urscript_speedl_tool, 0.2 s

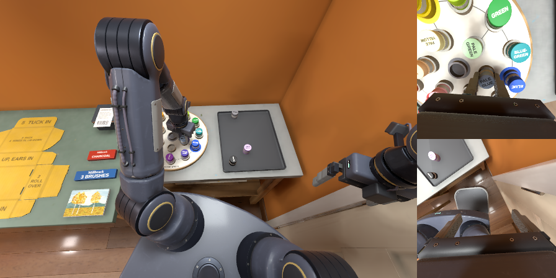R 321 416 113, 0 100 0, 93 0 -38, 110. L -114 682 423, 0 100 0, 92 0 -38, 31. Base. Head 22 58. Camera 729, 0 85 53, 100 0 0

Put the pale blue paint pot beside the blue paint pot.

speedl(in_tool([0.000, 0.000, 0.000, 0.00, 0.00, 0.00]), a=5) # right
rq_move(0) # right
speedl(in_tool([0.000, 0.000, 0.000, 0.00, 0.00, 0.00]), a=5) # left
rq_move(154) # left
set_base([0.000, 0.000, 0.00])
set_head([0.00, 0.00])
